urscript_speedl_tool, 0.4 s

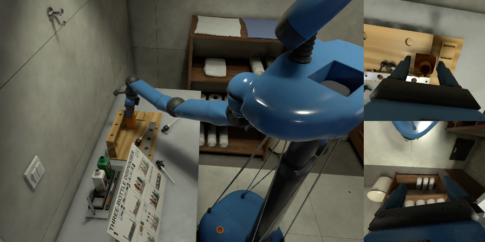R 473 1124 1179, -14 97 20, -97 -9 -22, 94. L -282 1027 1197, -17 99 2, 14 0 99, 68. Base. Camera 1979, 2 67 74, 100 -2 0

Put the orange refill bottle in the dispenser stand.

speedl(in_tool([0.000, 0.000, 0.000, 0.00, 0.00, 0.00]), a=5) # right
rq_move(0) # right
speedl(in_tool([0.001, 0.000, 0.028, 0.00, -0.01, 0.00]), a=5) # left
rq_move(70) # left
set_base([0.000, 0.000, 0.000])
